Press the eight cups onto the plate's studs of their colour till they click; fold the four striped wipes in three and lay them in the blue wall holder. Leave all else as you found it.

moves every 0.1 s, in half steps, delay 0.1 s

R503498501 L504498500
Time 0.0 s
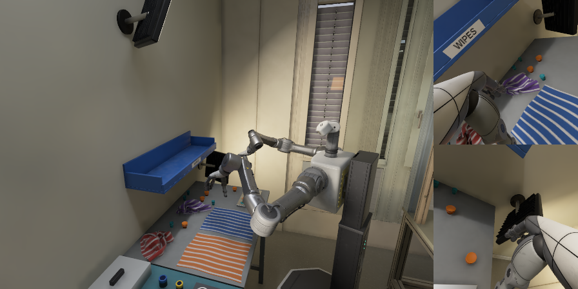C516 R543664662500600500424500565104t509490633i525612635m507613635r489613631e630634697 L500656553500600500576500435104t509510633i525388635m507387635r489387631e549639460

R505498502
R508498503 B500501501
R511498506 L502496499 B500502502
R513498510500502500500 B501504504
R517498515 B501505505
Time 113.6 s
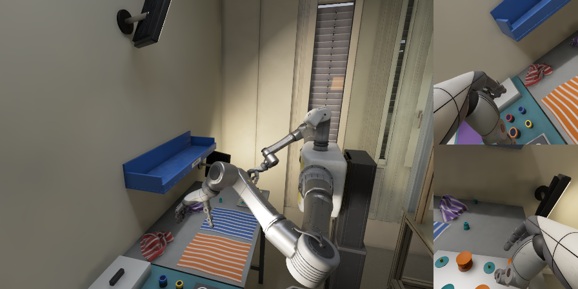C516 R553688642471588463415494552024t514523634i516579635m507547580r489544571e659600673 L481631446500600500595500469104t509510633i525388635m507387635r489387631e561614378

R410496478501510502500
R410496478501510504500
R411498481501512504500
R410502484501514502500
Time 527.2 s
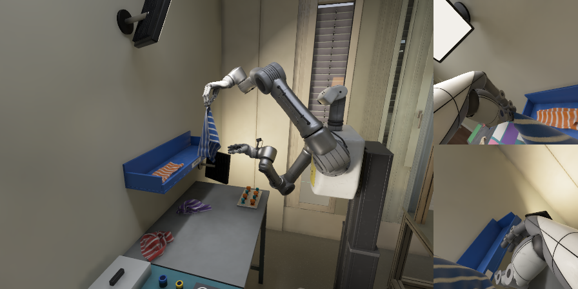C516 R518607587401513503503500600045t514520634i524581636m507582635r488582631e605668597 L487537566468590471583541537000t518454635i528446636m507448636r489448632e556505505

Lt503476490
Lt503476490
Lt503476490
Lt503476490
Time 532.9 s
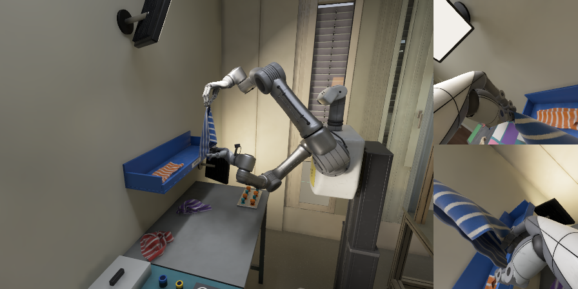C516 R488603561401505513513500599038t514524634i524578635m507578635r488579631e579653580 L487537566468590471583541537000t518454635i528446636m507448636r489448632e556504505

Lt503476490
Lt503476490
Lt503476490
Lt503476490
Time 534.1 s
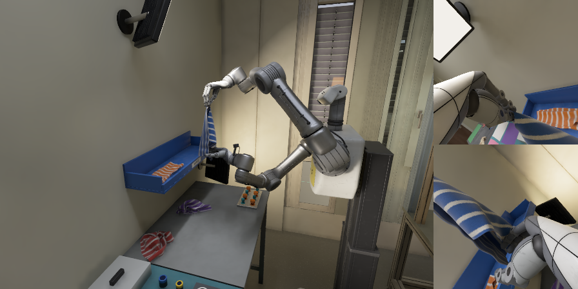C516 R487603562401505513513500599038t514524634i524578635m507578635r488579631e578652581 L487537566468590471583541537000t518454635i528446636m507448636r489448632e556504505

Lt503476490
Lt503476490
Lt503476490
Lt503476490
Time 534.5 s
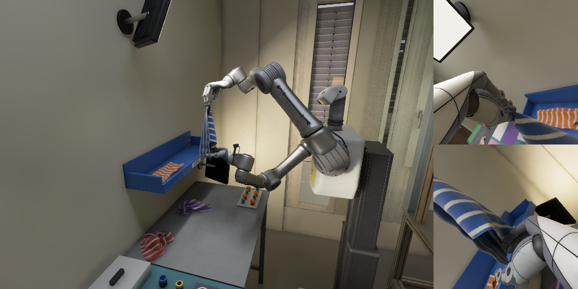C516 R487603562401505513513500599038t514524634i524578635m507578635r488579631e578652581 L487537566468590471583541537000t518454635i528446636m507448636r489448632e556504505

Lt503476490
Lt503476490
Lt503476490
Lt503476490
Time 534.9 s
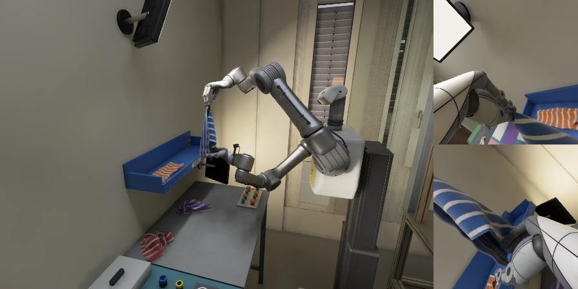C516 R487603562401505513513500599038t514524634i524578635m507578635r488579631e578652581 L487537566468590471583541537000t518454635i528446636m507448636r489448632e556504505

Lt503476490
Lt503476490
Lt503476490
Lt503476490
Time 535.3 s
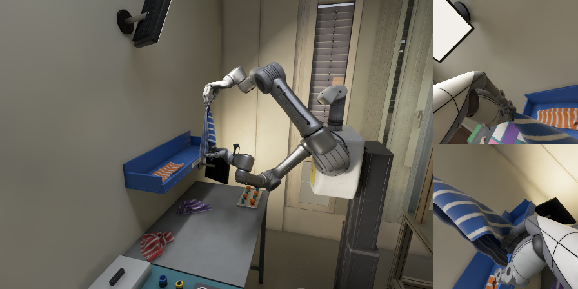C516 R487603562401505513513500599038t514524634i524578635m507578635r488579631e578652581 L487537566468590471583541537000t518454635i528446636m507448636r489448632e556504505

Lt503476490
Lt503476490
Rt500502500i500498500m500499500r500499500 Lt503476490
R501496497t501505500i500495500m500495500r500495500 Lt503476490
R499492496t501505500 Lt503476490
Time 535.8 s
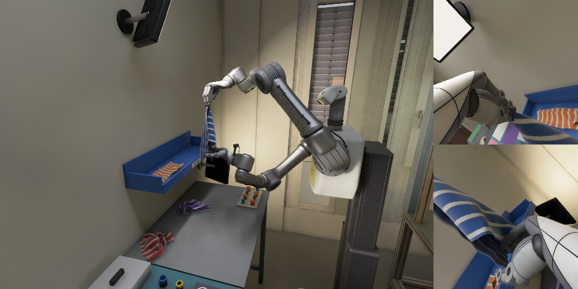C516 R487603562401505513513500599038t514524634i524578635m507578635r488579631e578652581 L487537566468590471583541537000t518454635i528446636m507448636r489448632e556504505

R498490494t501505500i500495500m500495500r500495500e489490506 Lt503476490
R499490496t501504500i500495500m500495500r500495500e487488513 Lt503476490
Rt501504500i500495500m500495500r500495500 Lt503476490
R502496499t501504500i500495500m500495500r500495500 Lt503476490
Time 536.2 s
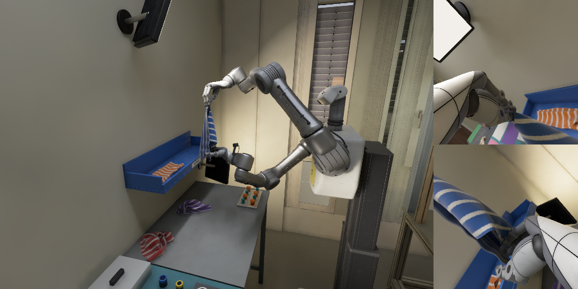C516 R486602561401505512513500599025t515530634i524571635m507572635r489572631e576651581 L487537566468590471583541537000t518454635i528446636m507448636r489448632e556504505

Rt501504500i500495500m500495500r500495500 Lt503476490
Rt501504500i500495500m500495500r500495500 Lt503476490
Rt501504500i500495500m500495500r500495500 Lt503476490
Rt501504500i500495500m500495500r500495500 Lt503476490
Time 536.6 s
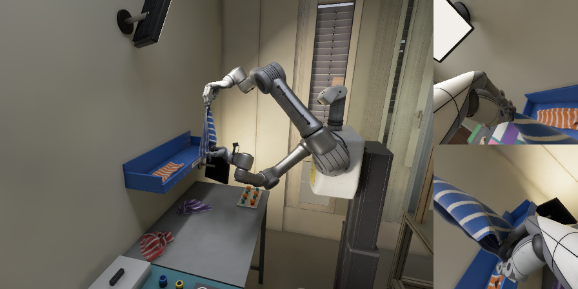C516 R486601561401505513513500599014t516535634i524565636m507565635r489565631e576650582 L487537566468590471583541537000t518454635i528446636m507448636r489448632e556504505

Rt501504500i500494500m500495500r500495500 Lt503476490
Rt501504500i500494500m500495500r500495500 Lt503476490
Rt501504500i500494500m500495500r500495500 Lt503476490
Rt501504500i500494499m500495500r500495500 Lt503476490
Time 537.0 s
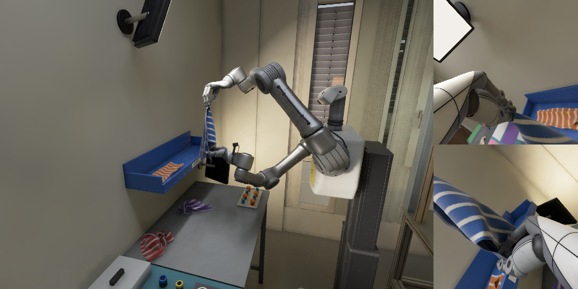C516 R486601561401505513513500599002t517540634i525558636m507559635r489559631e576650582 L487537566468590471583541537000t518454635i528446636m507448636r489448632e556504505

Rt501504500i500494499m500495500r500495500 Lt503476490
Rt501506500m500495500r500495500 Lt503476490
Rt501504499i499497499m500498499 Lt503476490
Rt502514496i498492497m499495497 Lt503476490
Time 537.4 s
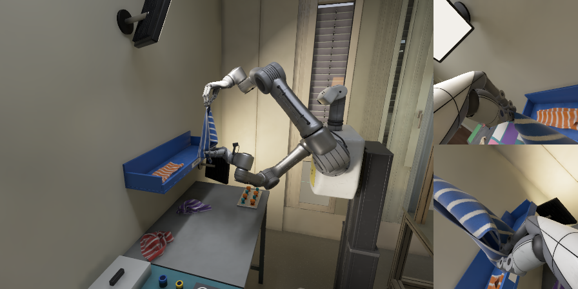C516 R486601561401505513513500599000t517540636i526554636m507555637r489553631e576650582 L487537566468590471583541537000t518454635i528446636m507448636r489448632e556504505

Rt503522492i497488495m499492496 Lt503476490
Rt503527490i496485494m499491496 Lt503476490
Rt503527489 Lt503476490
Rt503527490 Lt503476490
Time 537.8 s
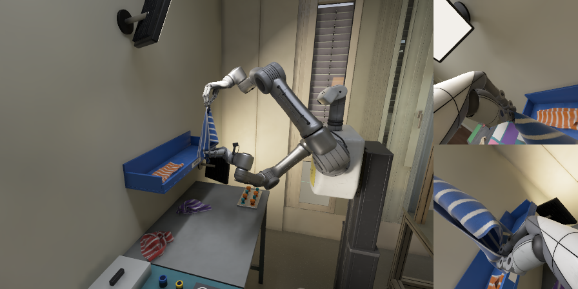C516 R486601561401505513513500599000t517540636i527552635m506553636r489551631e576650582 L487537566468590471583541537000t518454635i528446636m507448636r489448632e556504505

Rt503526490i494488495 Lt503476490
Rt503526490 Lt503476490
Rt503526490 Lt503476490
Rt503526490 Lt503476490
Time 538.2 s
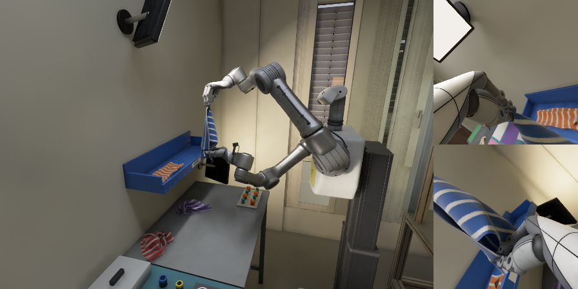C516 R486601561401505513513500599000t517542635i528552635m506554636r489551631e576650582 L487537566468590471583541537000t518454635i528446636m507448636r489448632e556504505

Rt503526490 Lt503476490
Rt503526490 Lt503476490
Rt503526490 Lt503476490
Rt503526490 Lt503476490
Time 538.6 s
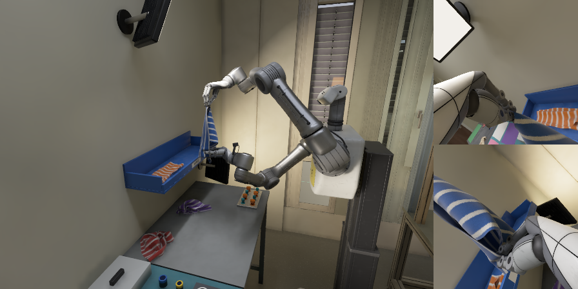C516 R486601561401505513513500599000t517542635i528552635m506554636r489551631e576650582 L487537566468590471583541537000t518454635i528446636m507448636r489448632e556504505

Rt503526490 Lt503476490
Rt503526490 Lt503476490
Rt503526489m500491495 Lt503476490
Rt503526489 Lt503476490
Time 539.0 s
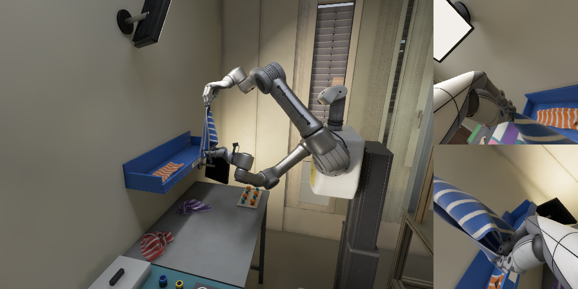C516 R486601561401505513513500599000t517542635i528553635m506554636r489551631e576650582 L487537566468590471583541537000t518454635i528446636m507448636r489448632e556504505

Rt503526490 Lt503476490
Rt503526490 Lt503476490
Rt503526490 Lt503476490
Rt503526490 Lt503476490
Rt503526490 Lt503476490
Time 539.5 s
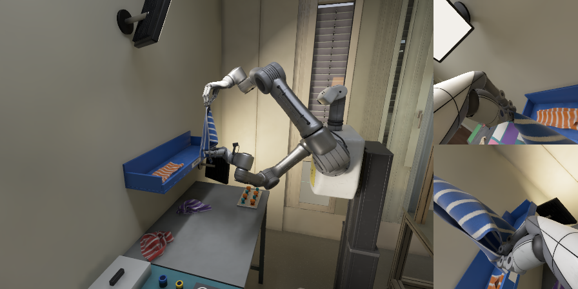C516 R486601561401505513513500599000t517542635i528553635m507554636r489551631e576650582 L487537566468590471583541537000t518454635i528446636m507448636r489448632e556504505

Rt503526490 Lt503476490
Rt503526490 Lt503476490
Rt503526490 Lt503476490
Rt503526490 Lt503476490
Rt503526490 Lt503476490
Rt503526490 Lt503476490
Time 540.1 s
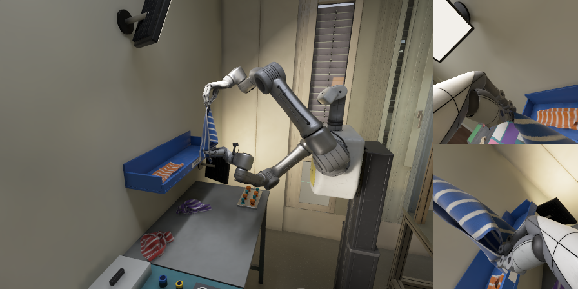C516 R486601561401505513513500599000t517542635i528553635m507554636r489551631e576650582 L487537566468590471583541537000t518454635i528446636m507448636r489448632e556504505

Rt503526490 Lt503476490
Rt503526490 Lt503476490
Rt503526490 Lt503476490
Rt503526490 Lt503476490
Rt503526490 Lt503476490
Rt503526490 Lt503476490
R503496501503496497500t503526490 L503498495t503476490
R507490508508492493500t503526490 L501500491502504499500t503476490
R511482520511490488500t503526490 L501502485503510501500t503476490
R515474527515486482500t503526490 L501504477504516501500t503476490
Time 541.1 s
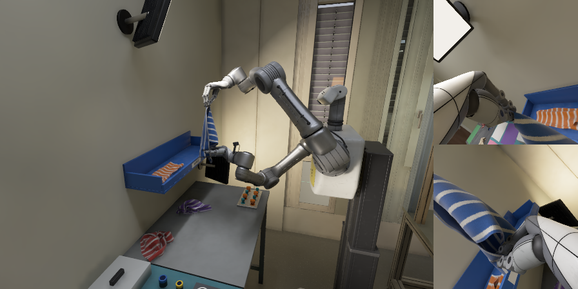C516 R487600562401508509509496600000t517542635i528553635m507554636r489551631e576650583 L487538565468590472584541535000t518454635i528446636m507448636r489448632e555504504

R516468530518482479500t503526489 L499504473504518501500t503476490
R516468530520480479500t503526489e496484558 L499504471504518501500t503476490
R515468531520482479500t503526490e494478559 L499506473504516501500t503476490
R515468533522482476500t503526490 L497506473506518498500t503476490
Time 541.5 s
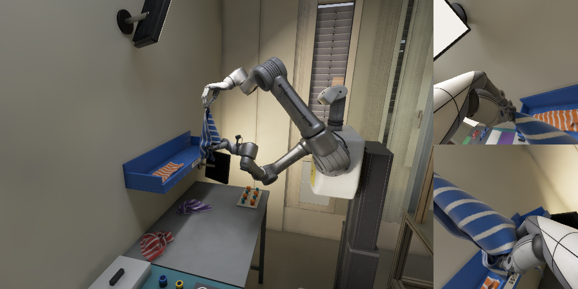C516 R489595568403522499495483598000t517542635i528553635m507554636r489551631e576649593 L486539560463591479587541526000t518454635i528446636m507447636r489448632e553501492

R517468532522480476500t503526490 L497506473506518498500t503476490
R517468532520480477500t503526490 L499506471504518501500t503476490
R516468530520482479500t503526490 L499504473504518501500t503476490
R516466530520482479500t503526490 L499504473504518501500t503476490
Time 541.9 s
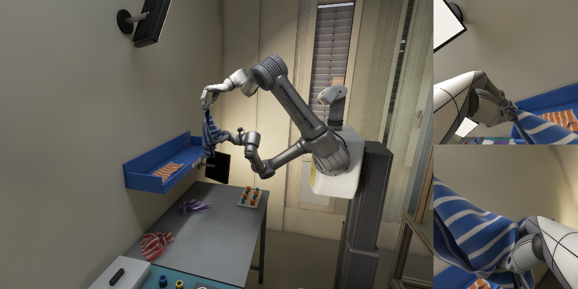C516 R492590575409539490478471593000t517542635i528553635m507554636r489551631e575644604 L485541556461591486590541515000t518454635i528446636m507447636r489448632e550499480

R515466531520482479500t503526489e490460552 L499506471506518500500t503476490e491504446
R515468531520482477500t503526489e490456552 L497508472506518500500t503476490
R515468531520482477500t503526490 L497508473504518499500t503476490
R515466527520480477500t503526490 L500508475504518499500t503476490
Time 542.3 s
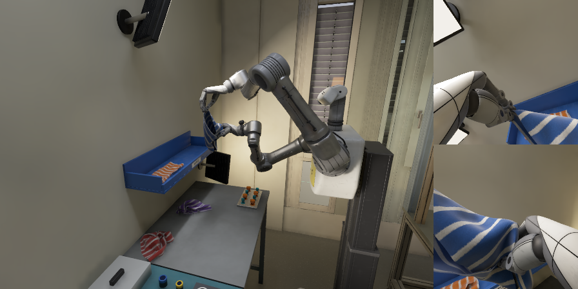C516 R495584582418555486460463584000t517542635i528553635m507554636r489551631e573636614 L484542551460591495591541505000t518454635i528446636m507447636r489448632e549499467

R514464523520480477500t503526490 L501512477504518501500t503476490
R512462517520482477500t503526490 L501516478503518501500t503476490
R510458511520482479500t503526490 L502520480503518501500t503476490
R509456509520482479500t503525490 L503522482503518501500t503476490
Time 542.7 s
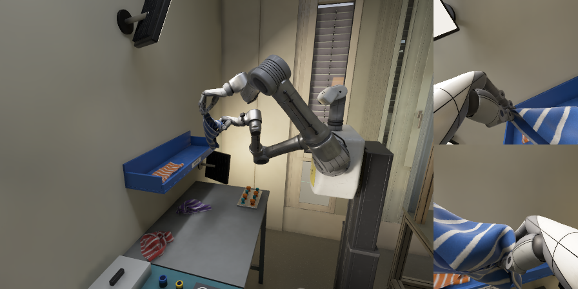C516 R498578586431570484443460572000t517542635i528553635m507554636r489551631e570626621 L484545547459591502591541494000t518454635i528447636m507447636r489448632e547502456

R511458509520482477500t503525489 L505526484503518501500t503476490
R509458509520482477500t503525489e487430530 L506530487501518502500t503476490
R509458508520480479500t503525490e495420542 L507532489501518504500t503476490
R509458509520480479500t503525490e504412549 L505532490501518504500t503476490
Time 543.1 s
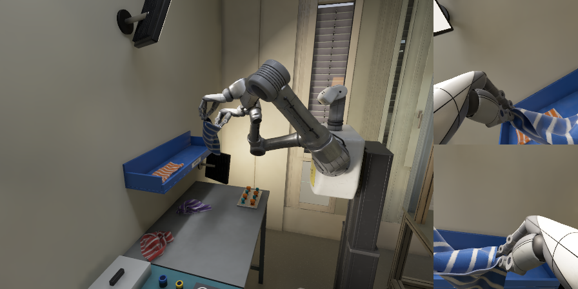C516 R500570588445583487428461557000t517542635i528553635m507554636r489551631e566613625 L484551544458590508589543483000t518454635i528447636m507447636r489448632e544506447

R512458511520480477500t503525490e506412544 L505530490501518502500t503476490
R511458509520482477500t503525490e509410539 L507530489501518502500t503476490
R511460507520482479500t503525490e511412534 L506532487503520501500t503476490
R509460508520480479500t503525490e515412531 L506532487503520501500t503476490
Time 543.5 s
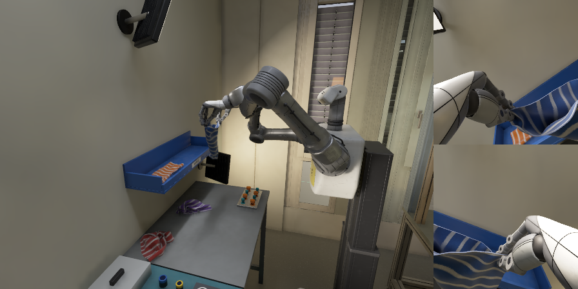C516 R502563590461592494415467541000t517542635i528553635m507554636r489551631e567594634 L485558542457589514585545472000t518454635i528447636m507447636r489448632e541511440

R509460508518480479500t503525490e517414526 L504530488501518502500t503476490e493522479
R509464508515484480500t503525490e520420521 L503526491501516502500t503476490e489528474
R508470506511486484500t503525490e518432517 L504520492503514501500t503476490e486528477
R508478504509490489500t503525490e515450512 L504516494503510501500t503476490e488524483
